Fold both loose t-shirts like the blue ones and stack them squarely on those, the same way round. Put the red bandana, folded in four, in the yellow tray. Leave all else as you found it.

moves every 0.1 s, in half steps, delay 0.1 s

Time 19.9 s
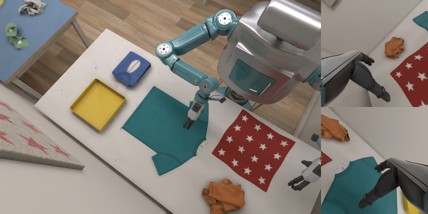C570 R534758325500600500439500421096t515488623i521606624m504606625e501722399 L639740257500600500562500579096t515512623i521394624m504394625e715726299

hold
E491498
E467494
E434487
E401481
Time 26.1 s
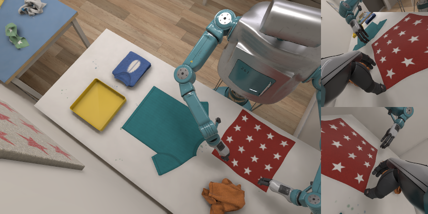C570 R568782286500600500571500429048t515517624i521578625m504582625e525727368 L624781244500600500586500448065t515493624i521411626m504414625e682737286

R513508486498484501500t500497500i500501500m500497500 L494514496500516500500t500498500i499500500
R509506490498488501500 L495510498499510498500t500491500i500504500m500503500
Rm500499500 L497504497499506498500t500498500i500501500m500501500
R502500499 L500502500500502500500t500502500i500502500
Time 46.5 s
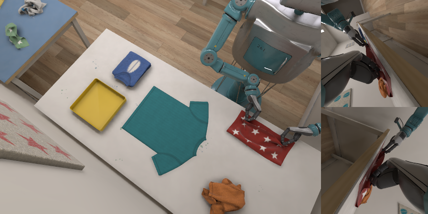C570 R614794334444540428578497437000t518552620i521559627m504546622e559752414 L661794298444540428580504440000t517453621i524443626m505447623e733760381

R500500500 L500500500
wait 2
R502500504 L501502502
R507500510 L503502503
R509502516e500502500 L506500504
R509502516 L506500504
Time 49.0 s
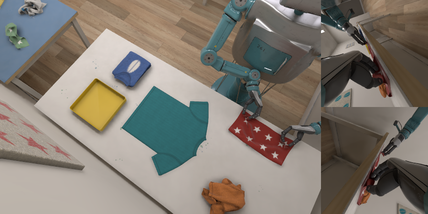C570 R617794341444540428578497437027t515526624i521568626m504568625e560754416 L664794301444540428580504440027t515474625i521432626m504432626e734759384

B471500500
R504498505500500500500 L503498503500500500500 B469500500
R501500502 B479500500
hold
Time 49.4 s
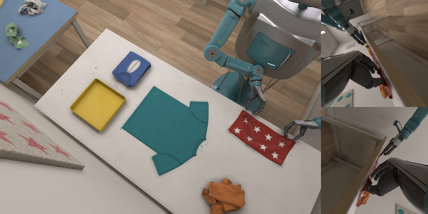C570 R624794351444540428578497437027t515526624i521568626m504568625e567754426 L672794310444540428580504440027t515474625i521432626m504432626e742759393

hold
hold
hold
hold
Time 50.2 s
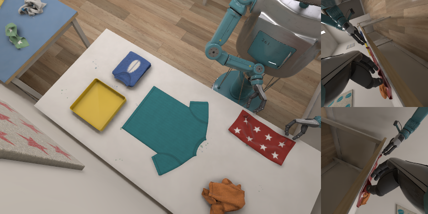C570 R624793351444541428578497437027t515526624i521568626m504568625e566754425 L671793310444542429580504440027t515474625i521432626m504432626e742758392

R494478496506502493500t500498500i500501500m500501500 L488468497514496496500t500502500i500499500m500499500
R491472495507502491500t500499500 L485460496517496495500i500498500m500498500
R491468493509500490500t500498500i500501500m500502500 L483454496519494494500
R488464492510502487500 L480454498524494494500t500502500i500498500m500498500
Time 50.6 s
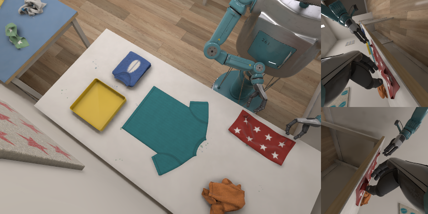C570 R623789350446548431577495436030t515524624i521569626m504569625e563751425 L669786309448552432582508443031t515476625i521430626m504430626e747754387

R484462494512502486500t500498500i500502500m500502500 L477460497525492493500
R481464491512502486500e475470491 L471474499524486496500t500502500i500498500m500498500
R480468489511502484500t500498500i500502500m500502500e475470491 L468486501523478499500t500502500
R478476490513504484500m500501500 L467492503520474502500
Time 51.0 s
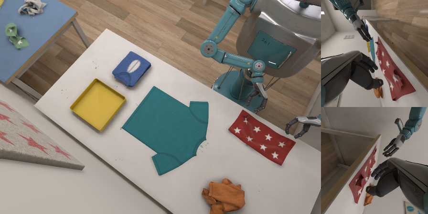C570 R619781348450558436576493435033t515523624i521571626m504571625e558745423 L664779309456565438587514453034t515478625i521428626m504428626e749751379

R477486492513506484500i500502500m500501500 L465494504519472505500t500502500i500499500m500499500
R476490491513508484500i500501500 L462496508519470505500
R474494490511510484500t501498500i500501500m500501500 L460496508519470503500t500502500i500498500m500499500
R474494490512510486500m500501500 L460494508519470503500
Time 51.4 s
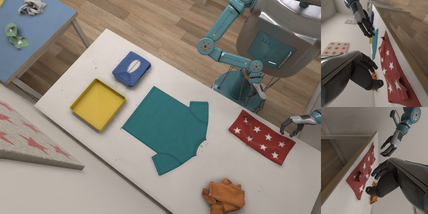C570 R615779347455570444571490431036t515522624i521573626m504572626e554742424 L656779310467573440594521474037t515479624i521427626m504427626e743757380

R470496491512510486500i500501500m500502500 L460494508519470505500m500498500
R470494491512510486500t500499500 L459496511519470503500
R468494492511510484500t500499500i500502500 L457498512519472503500t501501500i500499500
R466496491511510484500 L454496513517472504500
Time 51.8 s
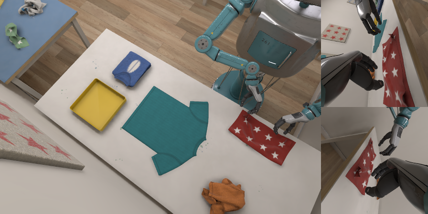C570 R609778345459578454565490425039t515520624i521574626m504574626e551739425 L648778312478580445597525498040t515481624i521426626m504425626e729767384

R464496492511510484500t500498500m500501500 L454496513519470503500t500502500m500499500
R464496492512510486500 L452496516519470503500e418528516
R464496492512508486500i500501500m500502500 L451498517519470503500i500499500e429518507
R462496492511508484500 L451498517519472503500t500501500e433512501
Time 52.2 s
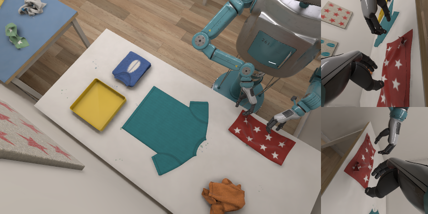C570 R601778344465586463558489419042t515518624i521575626m504575626e547736427 L638778316487587453594526523043t515482624i521425626m504424626e711773387

R460496493511510484500t500499500i500502500 L449496518519472503500t500501500i500498500m500499500e434510498
R457498492513510486500 L446498521519470503500e434506498
R456498493513510486500t500498500m500501500 L446498521519470503500t500501500m500498500e436504497
R454496494511510484500 L444498522519472503500t500501500e440500491
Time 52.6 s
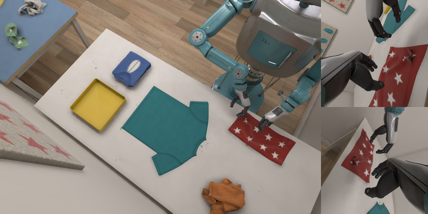C570 R593777342472592474551491415044t515518624i521577626m504577626e543732429 L628777320494593463586524546045t515483624i521423626m504423626e697774387

R454498494511510484500t500498500i500501500m500501500 L443498524519472503500t500502500i500499500e445498482
R452498495512510486500 L441498525517470504500e447494477
R450500495512510486500i500502500m500501500 L441498525517470504500i500498500m500499500e445492474
R449500493511510484500t500499500 L440498528519472503500e442488472
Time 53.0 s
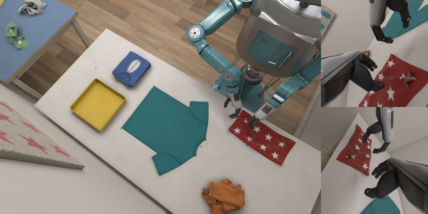C570 R583777342481597483544493410047t515516624i521578626m504578626e540728431 L616777325499597475573518566047t515485624i521422626m504422626e685773382

R447498494511510484500t500499500m500502500 L439498531519472503500t500501500e442486472
R449496493510508487500 L441498530517472504500e444482472
R453500496510508487500t500499500i500501500 L445498528516474502500t500501500m500499500e449482472
R457500497509508490500t500499500 L450498526514478503500e453480477
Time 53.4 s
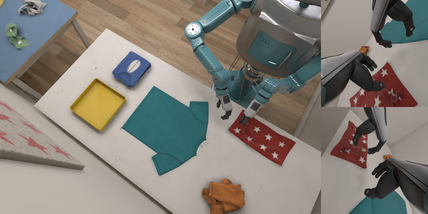C570 R573777341491599492537496407049t515515624i521579626m504579626e538725432 L603777332501599487557510582049t515485624i521421626m504421626e674770376

R459500496509506490500 L454500524514482503500t500501500i500499500e458482483
R466498497507506491500t500499500 L461500521512484502500e465482485
R472500497506506493500 L468500516510486502500e471484484
R478500499505504496500 L473500514507490501500e478486485
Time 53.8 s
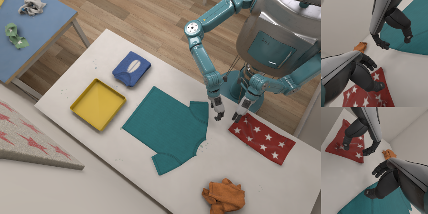C570 R565777340498600498533499405051t515514624i521580626m504580626e537724432 L594777337501600497545503589050t515486624i521420626m504420626e666766373

R484500498503502497500 L481500511505492502500e483490490
R491500499 L490500507
hold
R500500500 L500500500500500500500
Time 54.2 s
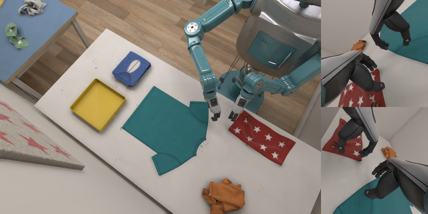C570 R562777340500600500531500405051t515514624i521580626m504580626e537724432 L590777339500600500541500591051t515486624i521420626m504420626e664764372

hold
hold
B501497505
B502493514
B503488525
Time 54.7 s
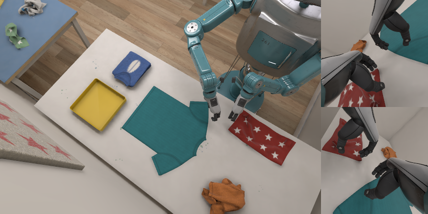C570 R563777339500600500532500405051t515514624i521580626m504580626e536724431 L591777339500600500539500592051t515486624i521420626m504420626e663764372

B505483535
B506478544
B508474552
R498500501 B509470560
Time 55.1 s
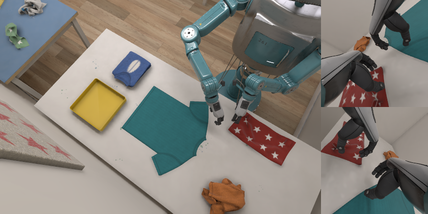C570 R567777332500600500543500410051t515514624i521580626m504580626e529724418 L595777335500600500529500596051t515486624i521420626m504420626e663764377

B510467566
B511465571
B512463575
B512462578
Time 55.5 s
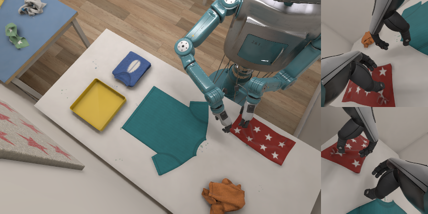C570 R576777320500600500561500420051t515514624i521580626m504580626e521724396 L603777329500600500508500600051t515486624i521420626m504420626e661764384

B512461579
B512461579
B512462577
B512464575
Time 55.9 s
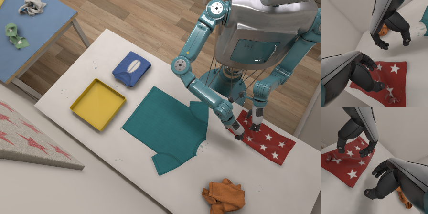C570 R590777309500600500578500437051t515514624i521580626m504580626e519724370 L614777324500600500484500599051t515486624i521420626m504420626e657764392

B511466571
B510468565
B509471558
B508474551
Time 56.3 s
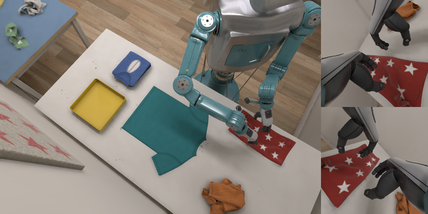C570 R604777303500600500589500455051t515514624i521580626m504580626e522724348 L625777322500600500464500593051t515486624i521420626m504420626e653764397

B506479543
B504484533
B503489523
B502493513
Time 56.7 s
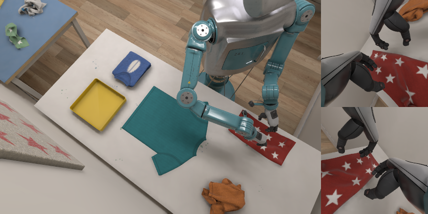C570 R613777300500600500594500466051t515514624i521580626m504580626e525724336 L631777322500600500453500588051t515486624i521420626m504420626e650764400

hold
hold
hold
hold
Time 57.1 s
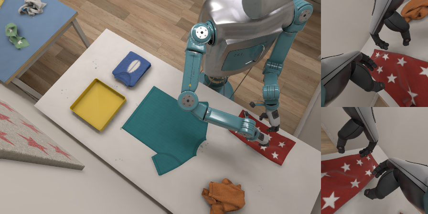C570 R614777300500600500595500468051t515514624i521580626m504580626e525724335 L631777322500600500451500587051t515486624i521420626m504420626e650764400

hold
E495498
E476493
E453487
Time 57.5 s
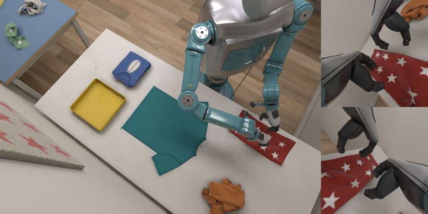C570 R614777300500600500595500468051t515514624i521580626m504580626e525724336 L631777322500600500451500587051t515486624i521420626m504420626e650764400

E440484
E449487
hold
hold
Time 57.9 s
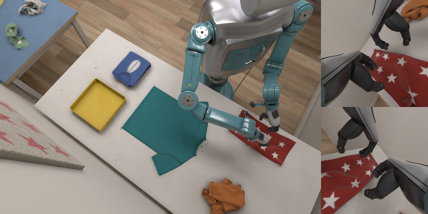C570 R614777300500600500595500468051t515514624i521580626m504580626e525724335 L631777322500600500451500587051t515486624i521420626m504420626e650764400

hold
hold
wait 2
R502500501
R507504498 L507506498
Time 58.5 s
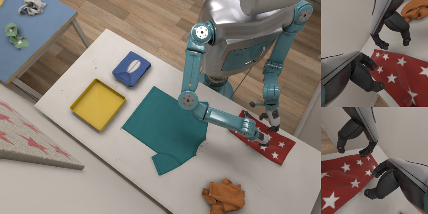C570 R614777300500600500595500468051t515514624i521580626m504580626e525724335 L631777322500600500451500587051t515486624i521420626m504420626e650764400

R514510493 L514512493500498500500e520498495
R523520490 L521520489500496500500e535498493
R530528489500498500500 L525526484500496500500e539496492
R528532489 L524530486500496500500e539496494
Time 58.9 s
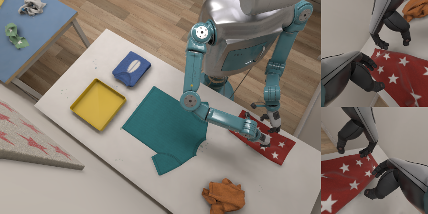C570 R618780298500600500595500468051t515514624i521580626m504580626e530725335 L635780320500600500450500587051t515486624i521420626m504420626e656764399

R521532491500498500500 L520532489499494502500e536496495
R514534493 L512534493e524500502
R509536496 L507536496500498500500
R505536497 L504536499500498500500i500501500
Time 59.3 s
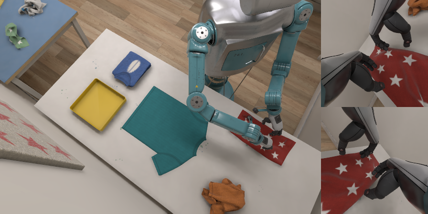C570 R622787297500600500595500469051t515514624i521580626m504580626e536729336 L638787318500600500447500585051t515486624i521420626m504420626e661764399

R502534499 L502532499
R501528498 L500528500
R500524500 L500522500
R500518500 L500516500
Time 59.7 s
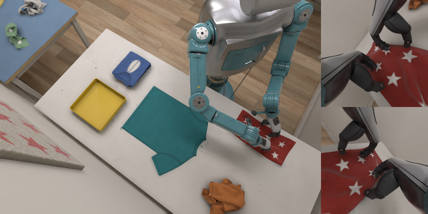C570 R622793296500600500595500469051t515514624i521580626m504580626e538731337 L639794318500600500447500585050t515486624i521421626m504420626e660765401

R500512500 L500512500
hold
L500502500
hold
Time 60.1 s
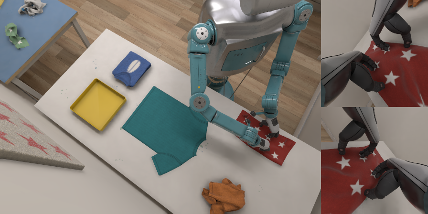C570 R622796296500600500595500469051t515514624i521580626m504580626e538732338 L639796318500600500447500585050t515486624i521421626m504420626e660765401

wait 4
R499500502 Lm500500499
hold
L499500502
hold
R500502500 L502502501
R500504500 L500504500
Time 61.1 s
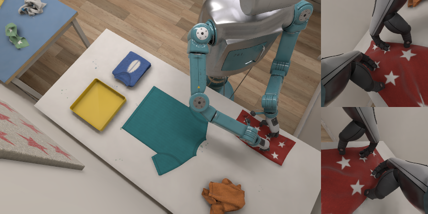C570 R622796297500600500595500469051t515514624i521580626m504580626e538732338 L639796318500600500447500585050t515486624i521421626m504420625e661765401

R500506500 L500506500
hold
hold
Rt500503500i500497500m500497500 Lt501497500i500502500m500502501
Rt501510499i500493499m500496499 Lt501493499i500505499m500502500
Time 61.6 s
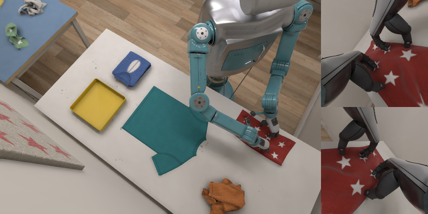C570 R622796297500600500595499469050t515514624i521579626m504579625e538733338 L639796318500600500447500585050t515486624i521421626m504421625e660765401

Rt502521497i500486498m500493499 Lt502482497i500512498m500505499
Rt502527494i499483496m500491498 Lt502472494i499519496m500509498
Rt501519496i499487498m500492499 Lt502474493i499517496m500510498
Rt500506499i500494499m500494499 Lt501486497i500511498m500508499
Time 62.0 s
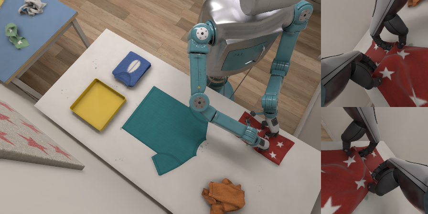C570 R622796297500600500595500469012t517539620i520562623m504570624e538733338 L639796318500600500447500585012t517461620i520438622m504429623e660765401

Rt499497502i500500501 Lt500498500i500504500m500505500
Rt499493502i500503501m500499500 Lt499506503i500498501m500501501
Rt499488503i500507502m500503502 Lt499514504i500492502m500497501
Rt499486503i501509502m500505502 Lt498518505i501488503m500495502
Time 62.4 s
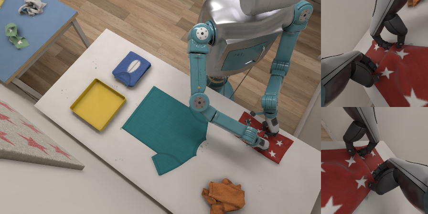C570 R622796297500600500595500469017t516533622i521564624m504568624e538733338 L639796318500600500447500585012t516463621i520438623m504433624e660765401

Rt499487503i501509502 Lt499515503i501489502m500495502
Rt500490501i501507501m500503501 Lt499511502i501492502m500496502
Rt500493501i500505501m500502501 Lt500509501i500494501m500497501
Rt500494500i500504500
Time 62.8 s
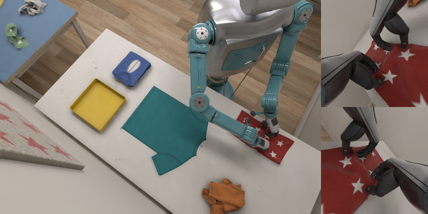C570 R622796297500600500595500469036t516521624i521572626m504572625e538732338 L639796318500600500447500585034t515477624i521428626m504428625e660765401

Lt500506500
Rt499497500i500502500
Rt499502500i500498500m500498500 Lt500499500i500502500m500502500
Rt500507499i500496499m500497499 Lt500489498i500507498m500503499
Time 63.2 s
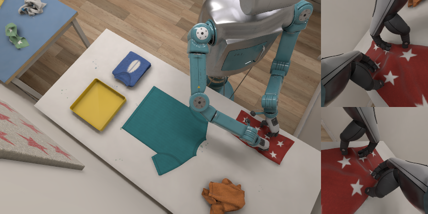C570 R622796297500600500595500469039t515519624i521573625m504572626e538732338 L639796318500600500447500585038t515481624i521427626m504428625e660765401

Rt501521496i499488498m500493498 Lt502476494i500515496m500508497
Rt503532490i499480494m500489496 Lt503466488i499521493m500511496
Rt503531489i499480494m500489497 Lt503473490i499517495m500510497
Rt502519492i500486495m500490497 Lt501485495i500511497m500507499
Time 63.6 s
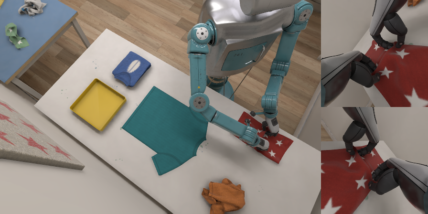C570 R622796297500600500595500469001t517544619i520558622m504561622e538733338 L639796318500600500447500585001t517457619i520442622m504438622e660765401

Rt501511495i500490497m500494499 Lt502487495i500512497m500505500
Rt501510496m500495500 Lt501487495m500506499
Rt501513495i499487497m500495500 Lt501488495
Rm500495499 Lt500489496i499511496m500505499
Rt502516493i499485495m500494498 Lt501487495i499512496m500505499
